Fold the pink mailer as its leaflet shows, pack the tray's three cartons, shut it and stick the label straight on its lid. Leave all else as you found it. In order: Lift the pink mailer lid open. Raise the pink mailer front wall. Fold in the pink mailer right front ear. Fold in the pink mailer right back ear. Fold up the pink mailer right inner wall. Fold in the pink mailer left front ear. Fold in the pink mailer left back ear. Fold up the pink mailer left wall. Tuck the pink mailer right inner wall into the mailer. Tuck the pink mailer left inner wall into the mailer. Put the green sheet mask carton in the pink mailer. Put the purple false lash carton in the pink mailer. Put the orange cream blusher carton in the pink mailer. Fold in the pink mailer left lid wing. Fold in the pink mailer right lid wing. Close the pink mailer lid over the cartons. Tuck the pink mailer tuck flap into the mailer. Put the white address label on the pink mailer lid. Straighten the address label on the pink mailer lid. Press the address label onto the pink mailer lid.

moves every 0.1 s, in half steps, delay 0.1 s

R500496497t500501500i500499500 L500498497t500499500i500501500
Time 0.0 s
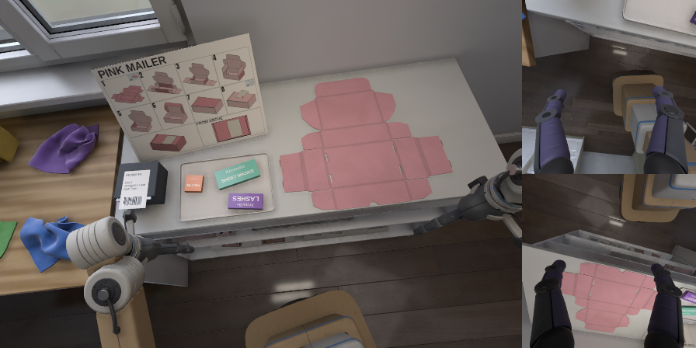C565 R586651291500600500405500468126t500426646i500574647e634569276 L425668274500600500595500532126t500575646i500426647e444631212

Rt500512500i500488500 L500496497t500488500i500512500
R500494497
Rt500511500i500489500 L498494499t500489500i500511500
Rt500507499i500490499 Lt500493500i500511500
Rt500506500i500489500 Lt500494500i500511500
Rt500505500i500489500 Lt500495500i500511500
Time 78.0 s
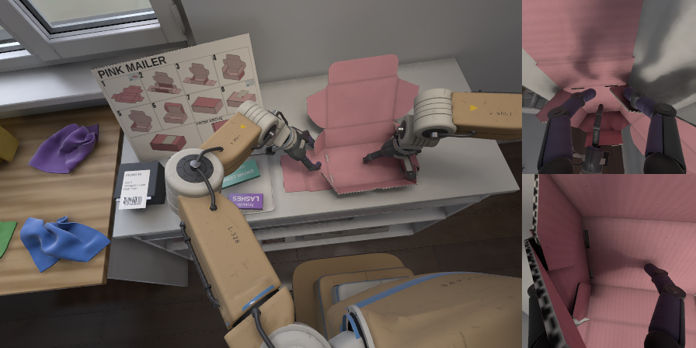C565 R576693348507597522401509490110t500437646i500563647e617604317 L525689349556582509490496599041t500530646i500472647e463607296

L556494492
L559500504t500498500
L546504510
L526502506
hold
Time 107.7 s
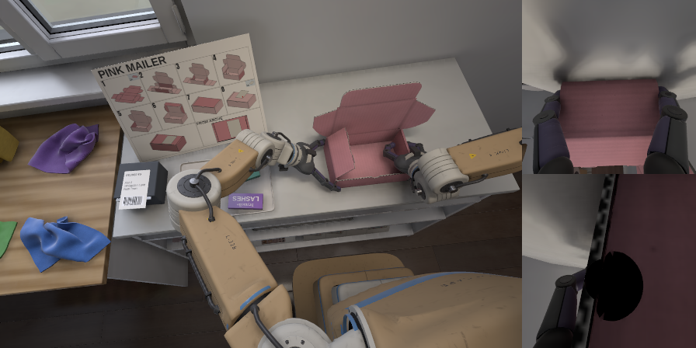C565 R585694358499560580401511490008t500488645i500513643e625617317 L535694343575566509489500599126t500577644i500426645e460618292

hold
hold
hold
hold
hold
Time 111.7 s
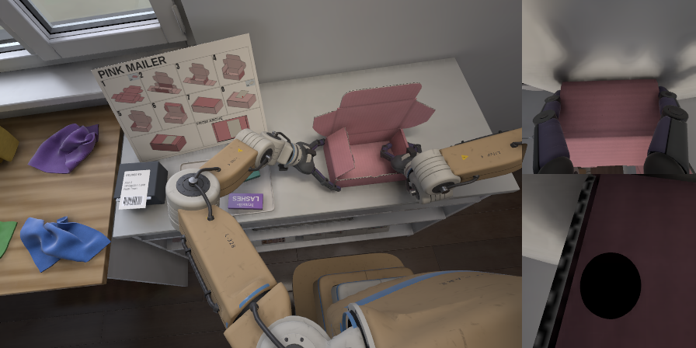C565 R584695358501560580401512492016t500484646i500517644e622619316 L535694343575566509489500599126t500576644i500426646e460618292

Rt500503497i500503499
Rt500503498
Rt500502498i500501500
hold
Rt500502499
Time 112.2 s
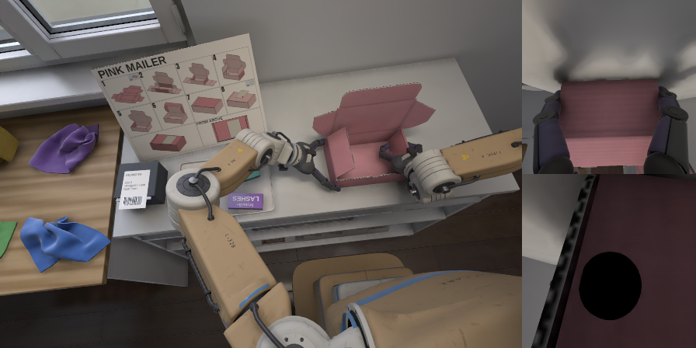C565 R584695358501560580401512492023t500483645i500522643e623619316 L535694343575566509489500599126t500576644i500426646e460618292

Rt500499500i500503502
hold
Rt500502500i500497501
Ri500495500
Rt500501500i500498500
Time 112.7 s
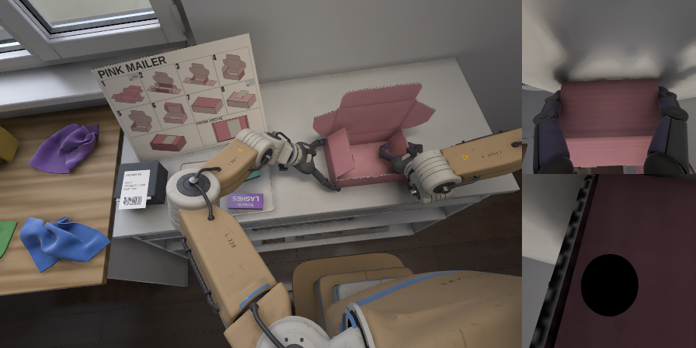C565 R584695358501560580401512492026t500482645i500524645e623619316 L535694343575566509489500599126t500577644i500426646e460618292

R501496498503498503500t500502500i500498500
R498490499507494504500
R500490497507494504500
Ri500500501 Lt500485505i500525506
Rt500502499i500501500
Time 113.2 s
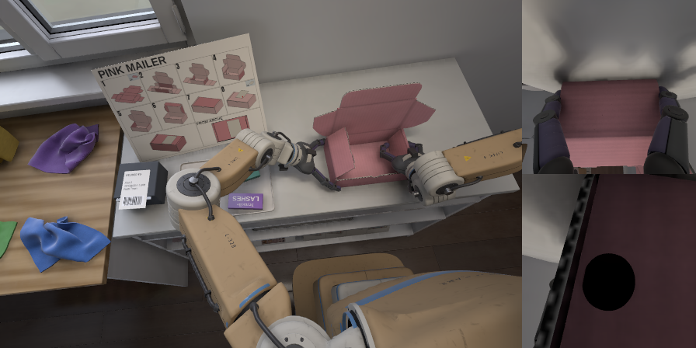C565 R583694359498558582401511490025t500481646i500523646e624619317 L535694343575566509489500599126t500577644i500427646e460618292

Ri500502501
hold
Rt500502500
hold
R504496495
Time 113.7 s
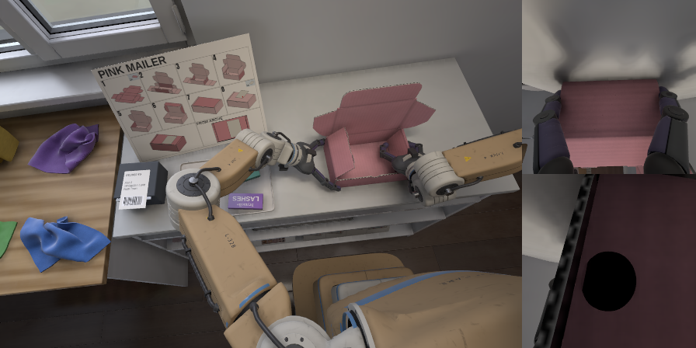C565 R583694359498558582401511490028t500480646i500525647e624619317 L535694343575566509489500599126t500577644i500427646e460618292

Rt500502500
R504496495
Li500523506
R503496497t500501499
R505494497502500504500t500503499i500497499
R511488496499500517500t500510496i500486496
R515482494498498527500t500518492i500474490
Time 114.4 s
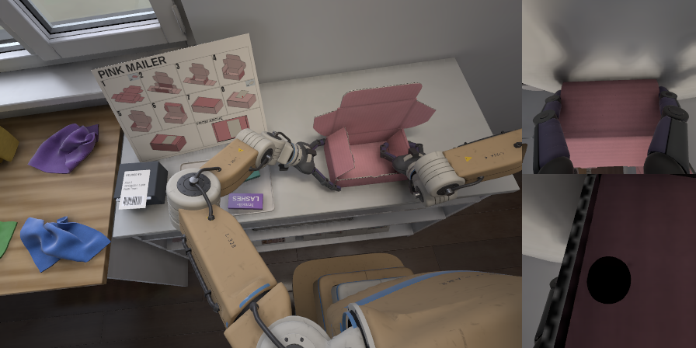C565 R584694358497557582401510490028t500480646i500525647e624619317 L535694343575566508489500599126t500577644i500427646e460618292

R512486495499498520500t500523489i500469486
R505492494i500476489
R499494494500498503500t500519492i500483493
hold
hold
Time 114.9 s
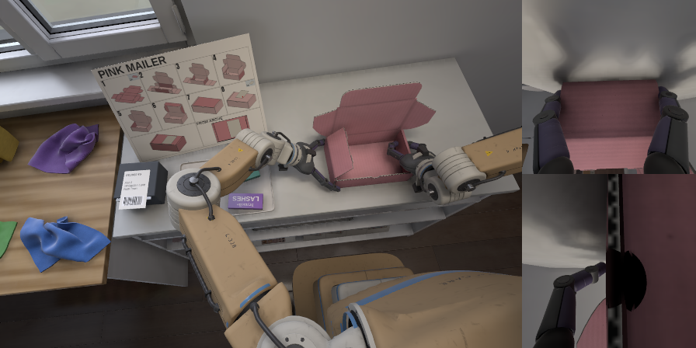C565 R585692358490558581401497490003t500490643i500510642e632615319 L535694343575566508489500599126t500577644i500426646e460618292

Rt500519491i500479491
Ri500479490
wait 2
Rt500517491i500481491
R500502497t500515492i500484493
R498508496t500513494i500487495
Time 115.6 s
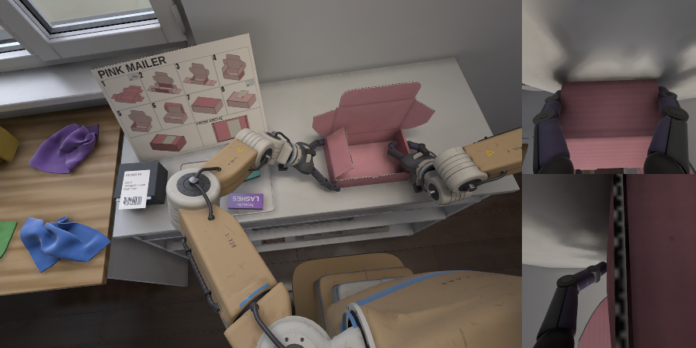C565 R585692358489558581401497489003t500491644i500511644e632615319 L535694343575566508489500599126t500577644i500427646e460618292

R498510496t500512494i500489496
R499514494t500511495i500490497
R499514494t500510495i500489495
R498514496
R498514496501500498500t500509496i500489496
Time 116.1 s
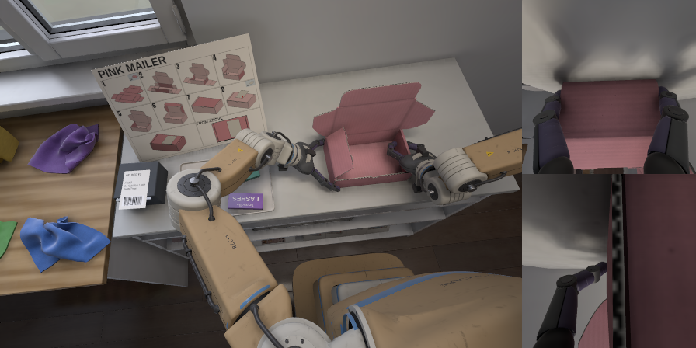C565 R585693358489558581401497489004t500491645i500511644e632615319 L535694343575566508489500599126t500577644i500427646e460618292

R499514494501500496500i500490496
R499514494502500494500
R498514496505500491500i500491496
R498516496506502489500t500509496
R498516496505502491500
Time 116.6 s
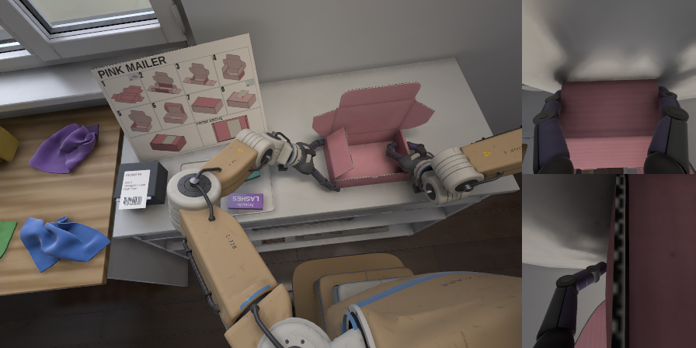C565 R585693358491559581401502488004t500490645i500511644e631616319 L535694343575566508489500599126t500577644i500427646e460618292

R498516496505502491500
R498514496506502489500
R498516496508504491500
R497516497508504494500
R497518497
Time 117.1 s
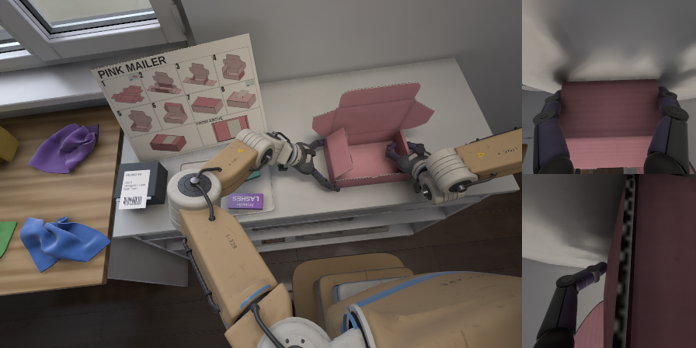C565 R585694358494559580401508487005t500491644i500512644e629617318 L535694343575566508489500599126t500577644i500427646e460618292

hold
hold
R498516496508506496500t500513494i500485494
R500508497t500519491i500477489
R500504497t500519490i500476488
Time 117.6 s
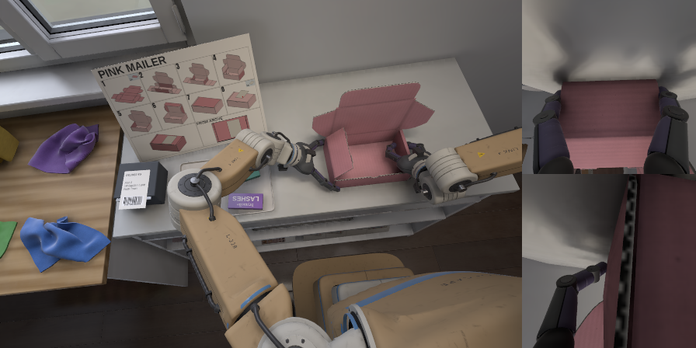C565 R585694358494560580401509486004t500491644i500512644e629617318 L535694343575566508489500599126t500577644i500427646e461618292

R501506498t500520490i500475487
R500510497
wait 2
Lt500489504i500516505
R500512497 Lt500497501i500505502
Lt500501500i500499500
Lt500503499i500497500
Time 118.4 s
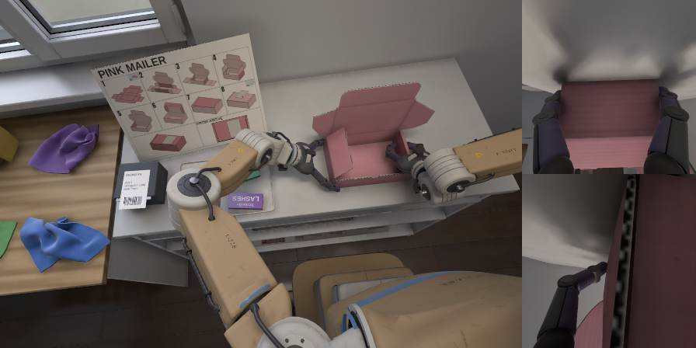C565 R585694358495560580401509487003t500492645i500512644e628618318 L535694343575566508489500599126t500579643i500424645e460618292

Lt500504498i500496498
Lt500508495i500492495
Lt500506496i500493495
Li500493496
hold
Lt500499501i500501501
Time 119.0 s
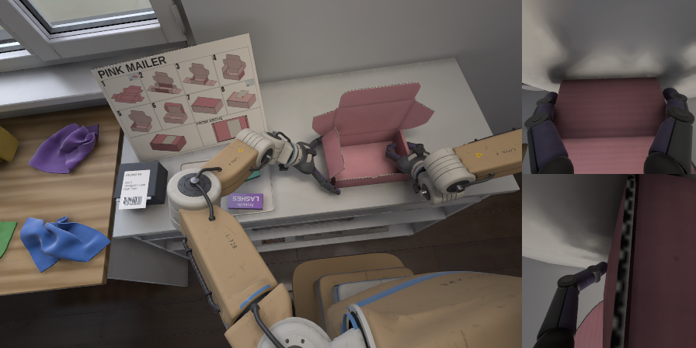C565 R585694358495560580401510487003t500492645i500512644e628618318 L535694343575566508489500599126t500587638i500415640e461618292

Lt500498501i500503502
Lt500494503i500506503
Lt500492504i500509504
hold
hold
Li500504502
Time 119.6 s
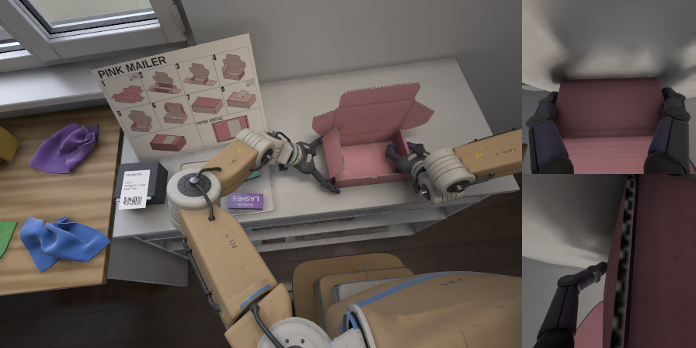C565 R585694358495560580401510487003t500492645i500512644e628618318 L535694343575566508489500599126t500583640i500419642e460618292

L497494497t500497501i500503501
L478482495t500499500i500501500
L457468493t500502499i500499499
L445460491
L438456490
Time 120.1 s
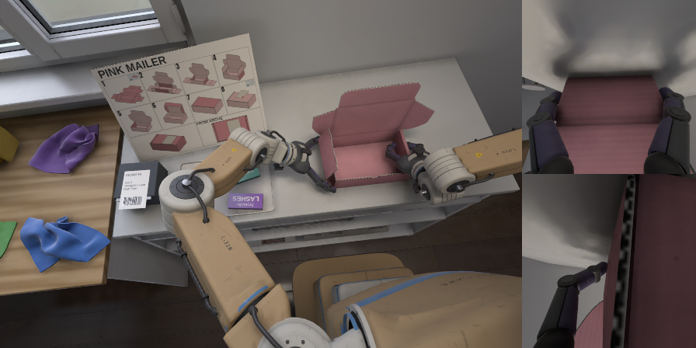C565 R585694358495560580401509487003t500492645i500512644e628618318 L529689343575566509489500599126t500582641i500420642e455614289

L431454492i500497499
L432454491t500501500i500497499
L458470494t500502499i500496498
L487488497
Li500498499
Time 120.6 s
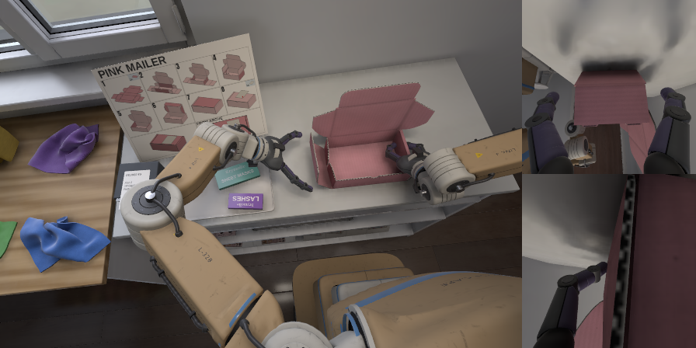C565 R585694358496560580401510487003t500492645i500511644e628618318 L514680341575566509489500599126t500585640i500417641e448608283

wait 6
Lt500498501i500502501
Lt500495504i500506504
Lt500491506i500509506
Lt500491506i500510506
hold
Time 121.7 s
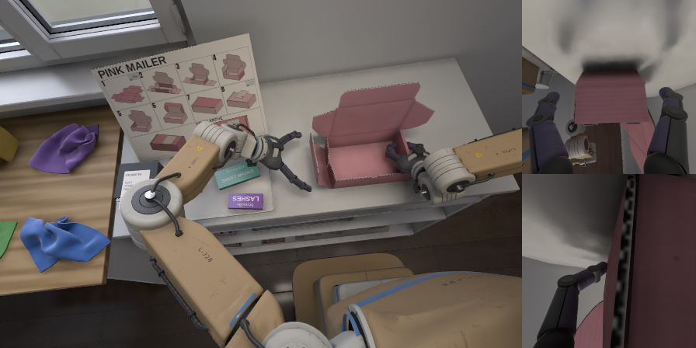C565 R585694358496560580401510487003t500492645i500512644e628618318 L514680341575566508489500599126t500580644i500420643e448608283

hold
hold
hold
L490492497493486499500t500498500i500502501
L475486495487472497500t500494502i500509503
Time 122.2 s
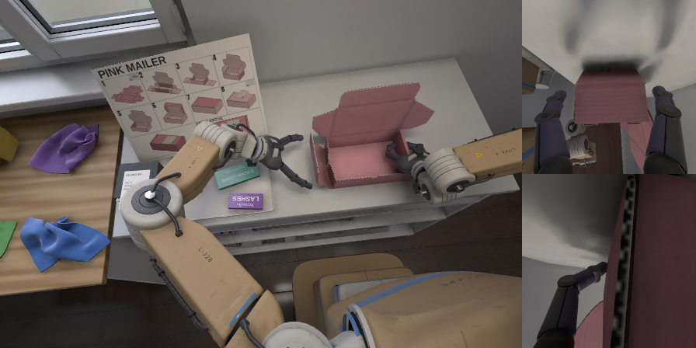C565 R585694358496560580401510487003t500492645i500512644e628618318 L514680341575566509488501599126t500575646i500426646e448608283

L467486496484468497500t500496500i500505500
L466486498484466497500t500497499
L468486497484466497500t500498499i500501499
L470484496484466497500t500497499i500503499
L470484496484466497500t500496500i500504500
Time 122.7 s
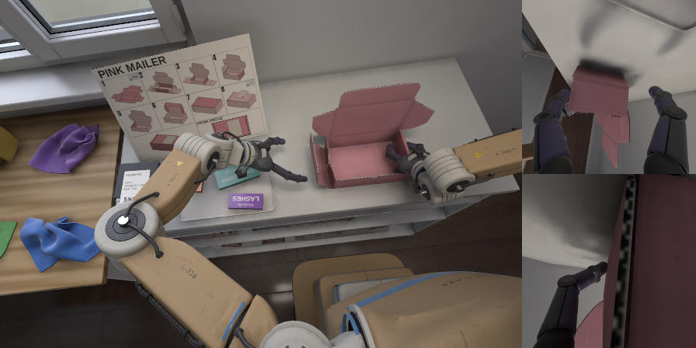C565 R585694358496560580401510487003t500492645i500511644e628618318 L505676341572566522458516589120t500569646i500432647e441608274

L470486496484468497500t500496500i500504500
L470484499485468496500t500496500i500504500
L473486498485468496500i500504500
L481494498483466496500t500498500i500504500
L494502495484466497500t500498500i500504500
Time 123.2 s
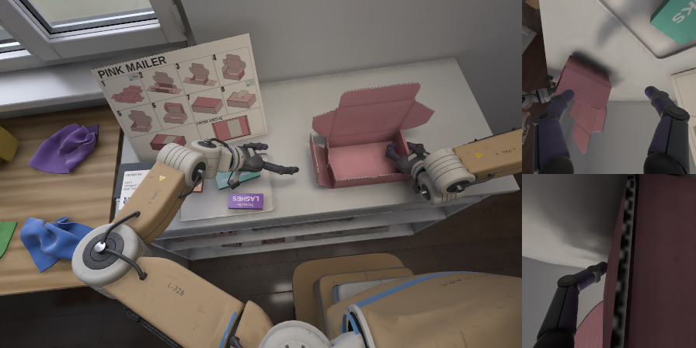C565 R585694358496560580401510487003t500492645i500511644e628618318 L496673341565568534434530569108t500563646i500439647e436607265

L499506494484466497500t500497500i500504500
L501506496484466497500t500492500i500504500e497494495
L503504497484466497500t500497500i500504500
L505502497484466497500t500492500i500504500
L507502495484466497500t500499500i500504500
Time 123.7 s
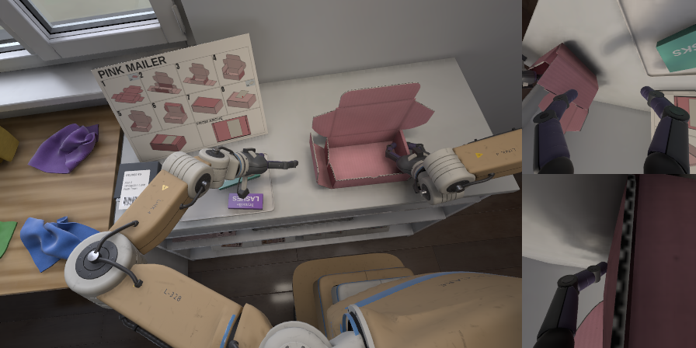C565 R585694358496560580401510487003t500492645i500512644e628618318 L495676340555572542417540538096t500557646i500444647e435607262

L508502496484468497500t500493500i500505500
L510502498484466497500t500499500i500505500
L508500499484466497500t500493500i500505500
L510500500484466497500t500499500i500505500
L514502501484468497500t500493500i500505500
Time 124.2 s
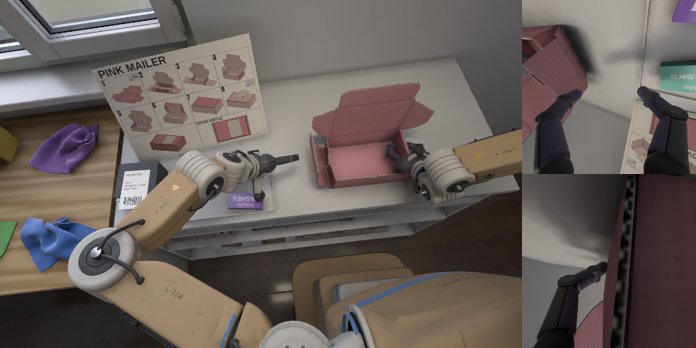C565 R585694358496560580401510487003t500492645i500511644e628618318 L497677340541578547412547500081t500549646i500451647e436607265

L532510503490484497500t500499500i500505500
L547516505497500495500t500493500i500505500
L559500504499504492500t500499500i500505500
L564478504502502488500t500493500i500505500
L570472503504500493500t500499500i500505500
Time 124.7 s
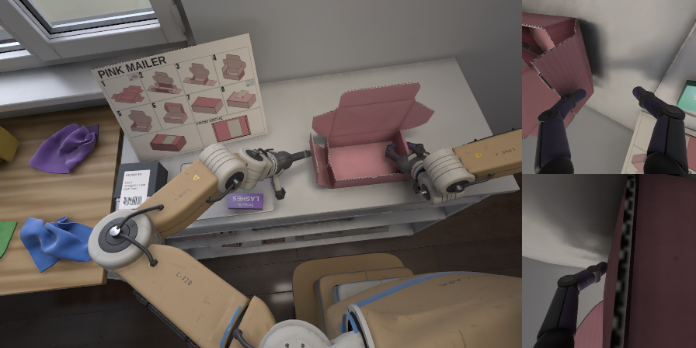C565 R585694358496560580401510487003t500492645i500512644e628618318 L509677342544577546415552493069t500544646i500458647e440609273

L574478504503500500500t500496500i500505500
L573486506507496511500t500496500i500505500
L567496506510494519500i500505500e556492567
L560506508514492524500t500495500i500505500e570490573
L552510512517492530500t500495500i500505500
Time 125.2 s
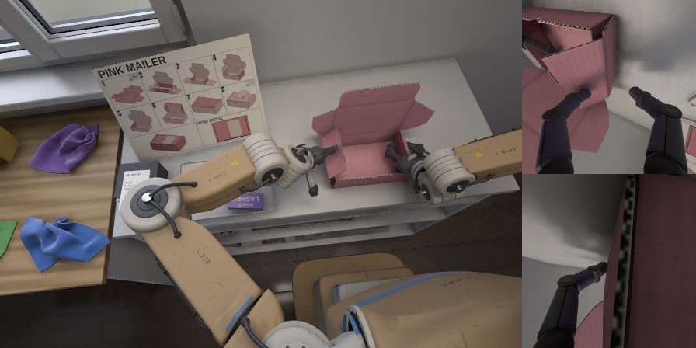C565 R585694358496560580401510487003t500492645i500512644e628618318 L526675344536578552411545493057t500539646i500465647e449608284

L538514513516492534500t500495500i500504500
L531514515515494536500t500495499i500505500
L527518514515494536500t500494499
L521522515516494537500t500496499i500504499
L516528516518496535500t500491498i500512497e610508533
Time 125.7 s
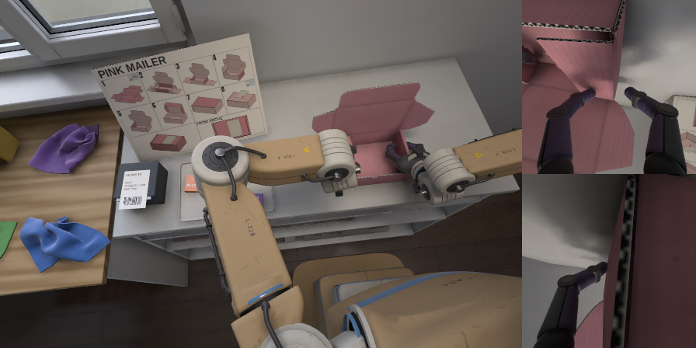C565 R585694358496560580401510487003t500492645i500512644e628618318 L534679348510576564402519493042t500531646i500472646e474607301

L507534516520498532500t500486497i500520494e597508523
L492542519525498523500t500489498i500516496e565524509
L479546519527498512500t500504502i500491503e521542497
L482532509517498504500t500509503i500484505e499536494
Li500481505e495518496
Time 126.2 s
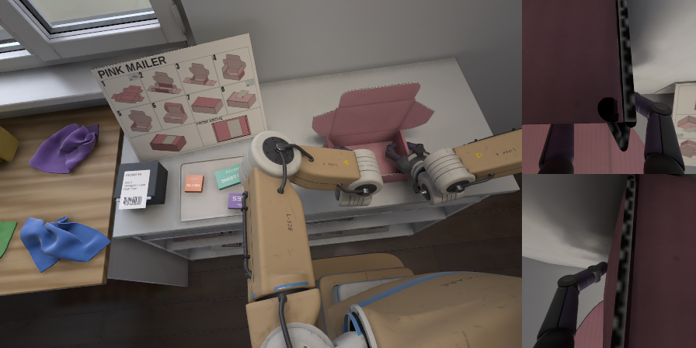C565 R585694358496560580401510488003t500492645i500512644e628618318 L533690353494561579400500493034t500526646i500475646e493614306

Lt500503500i500489502
hold
L498498499i500499500
Li500502500
Li500504499
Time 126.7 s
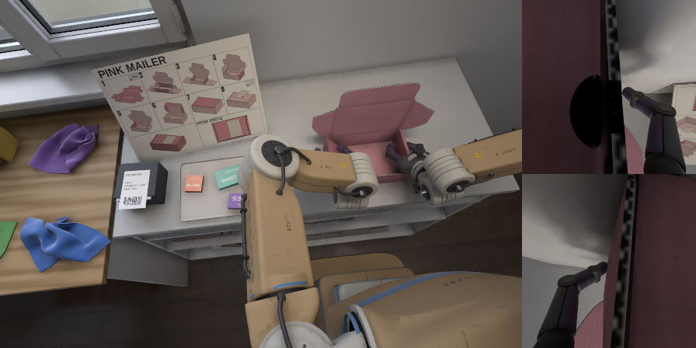C565 R585694358496560580401509488003t500492645i500512644e628618318 L533690354494560579400500492048t500529646i500464648e493614306

Li500505499
Li500506499
Li500507499
Li500508499
L498500496503500500500t500496500i500502499
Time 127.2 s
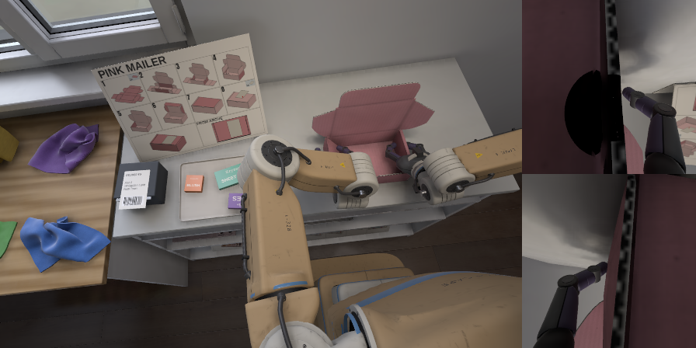C565 R585694358496560580401509488003t500492645i500512644e628618318 L533690354494561579400500492046t500529646i500466647e493614306

L497506497505500497500i500500499
L495508496507500495500t500496500
L497504495504500495500t500496500
Lt500496500
Lt500496500i500501500
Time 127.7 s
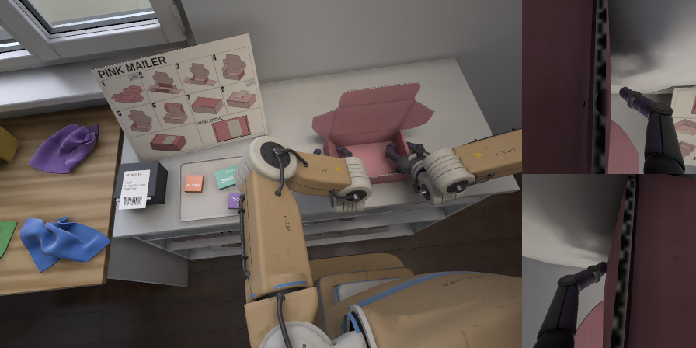C565 R585694358496560580401509488003t500492645i500512644e628618318 L532691353496558581400504492042t500523646i500465647e492615305

Lt500496500i500501500
Lt500496500i500501500
Lt500496500i500501500
Lt500496500i500501500
Lt500496500
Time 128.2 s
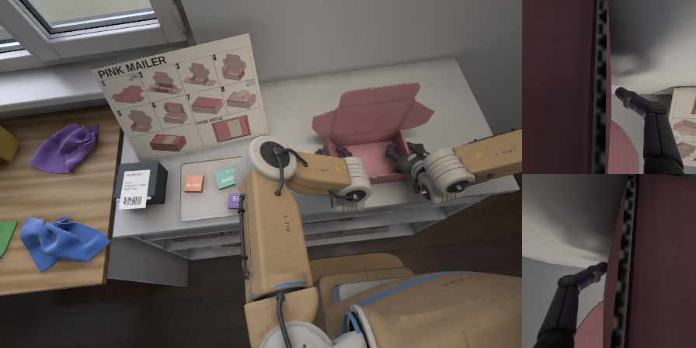C565 R585694358496560580401509488003t500492645i500512644e628618318 L532691353496558581400504492035t500517646i500465647e491615305

Lt500496500
Lt500496500i500501500
Lt500496500
Lt500496500
Lt500496500
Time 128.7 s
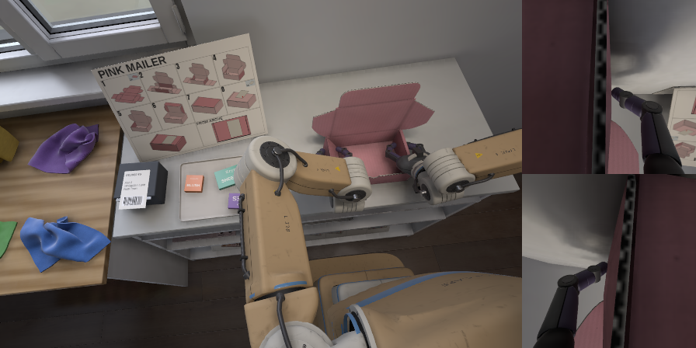C565 R585694358496560580401509488003t500492645i500512644e628618318 L532691353496558581400504492030t500511646i500465647e491615305

Lt500497499i500508499
L501500498t500489494i500521495
L501506498t500482489i500533489
L501510498t500480489i500533489
L501512496t500479489i500531489
L501512496503500500500i500528490
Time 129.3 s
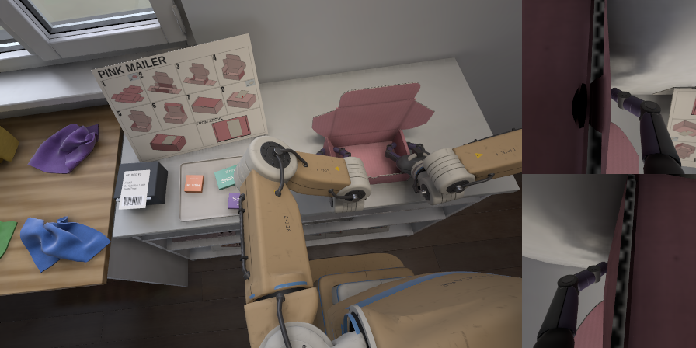C565 R585694358496560580401510488003t500492645i500512644e628618318 L532692354495558581400503492019t500508644i500472645e492615305

L503512497i500528489
L504512495t500481490
L504512495
L504514495
hold
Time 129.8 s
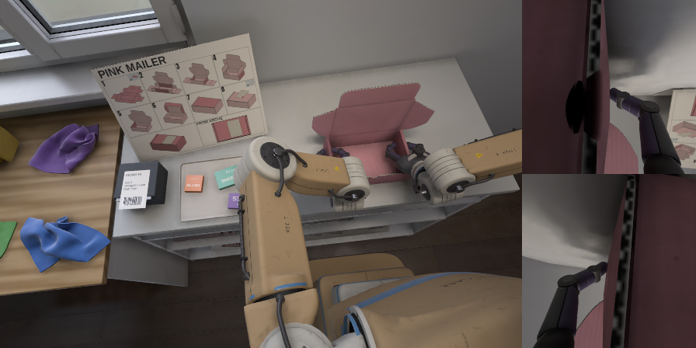C565 R585694358496560580401510488003t500492645i500512644e628618318 L532693354495559581400503492014t500506644i500476645e491615305

hold
hold
hold
Lt500485492i500520492
L508512496t500487494i500517494
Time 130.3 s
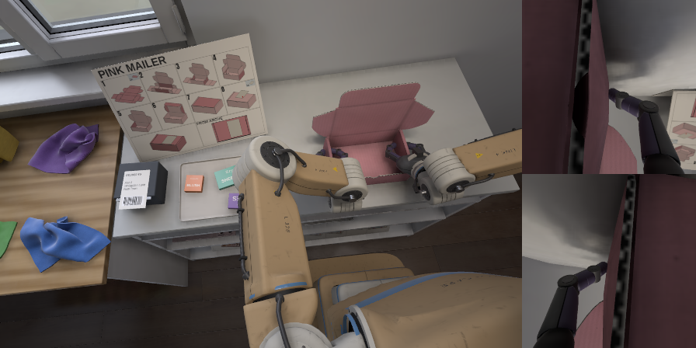C565 R585694358496560580401510488003t500492645i500512644e628618318 L531693354496559581400504492009t500505643i500479645e491614305

L508514496t500489495i500514495
L509514495503500503500t500490495i500512495
L509516495503500505500t500490495i500510496
L509516495504500508500t500491496i500509497
L509516495504500511500i500508497
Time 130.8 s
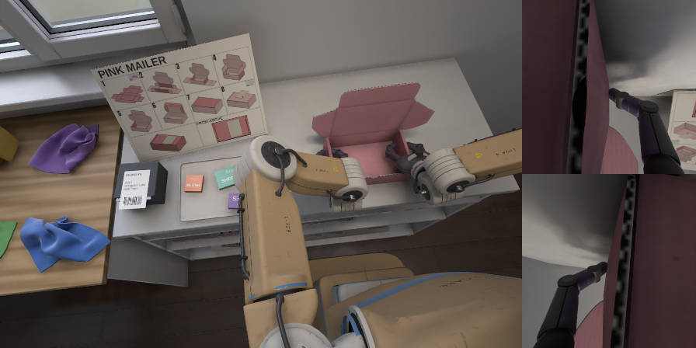C565 R585694358496560580401510488003t500492645i500512644e628618318 L531694354495559580400502493009t500505644i500480644e492614305

L511516496505498512500i500507498
L511516496507498511500t500492496
L511516496507498511500
L510518498508496512500i500503499
L511518499508494512500
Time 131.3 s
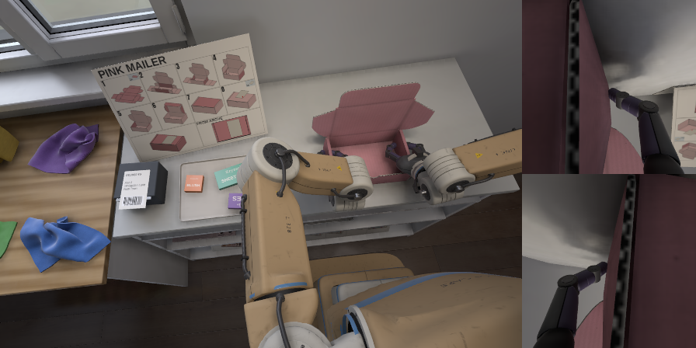C565 R585694358496560580401510487003t500492645i500512644e628618318 L531694353493561579400495495005t500505644i500483643e493616305

L511518499510494510500t500488496i500507498
hold
L511520499
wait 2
Lt500492497i500505499
Lt500498499i500501500
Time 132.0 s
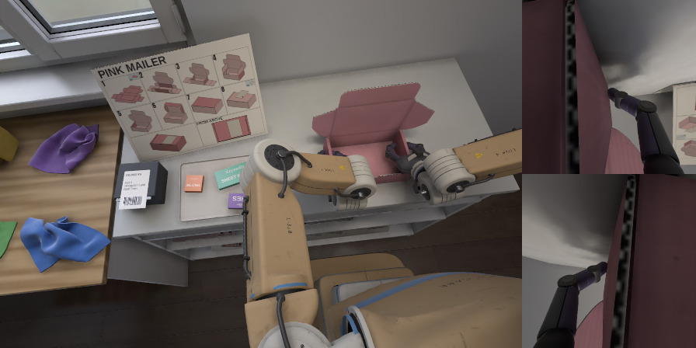C565 R585694358496560580401510487003t500492645i500512644e628618318 L531694353491561578400491495004t500504645i500483644e494617305

Lt500501500i500499500
hold
hold
hold
hold
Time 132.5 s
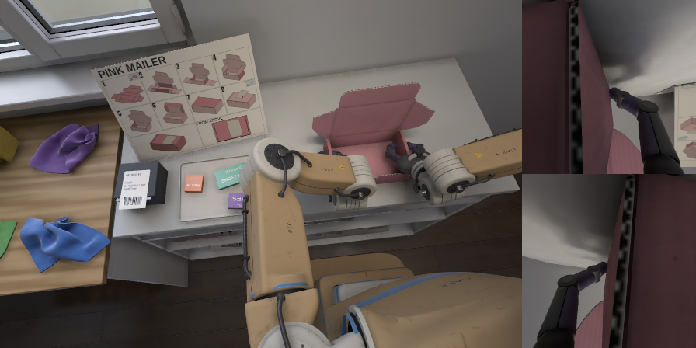C565 R585694358496560580401510487003t500492645i500512644e628618318 L532695353492562578400492496009t500508646i500482644e494616305

Lt500497499
hold
Lt500496498
hold
Lt500499498i500497500
L509518502t500500498
Li500498500
L509518502i500502500
L507518504i500506500
